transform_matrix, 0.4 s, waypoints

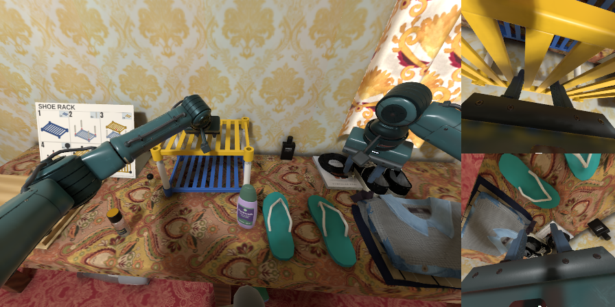R 496 -297 232, 22 -14 -97, 56 83 1, 46. L 695 142 206, 66 5 -75, -7 100 1, 48. Base. Camera 116 7 562, 79 6 -60, 8 -100 0
right matrix: -0.801 0.559 0.216 0.496 0.542 0.829 -0.138 -0.297 -0.256 0.006 -0.967 0.232; gripper: 0.046
left matrix: -0.746 -0.068 0.663 0.695 -0.044 0.998 0.054 0.142 -0.665 0.011 -0.747 0.206; gripper: 0.048
base: 0.000 0.000 0.000

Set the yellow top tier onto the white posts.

right matrix: -0.799 0.560 0.218 0.496 0.543 0.828 -0.138 -0.297 -0.257 0.008 -0.966 0.232
left matrix: -0.744 -0.072 0.664 0.694 -0.043 0.997 0.061 0.142 -0.667 0.017 -0.745 0.188; gripper: 0.038
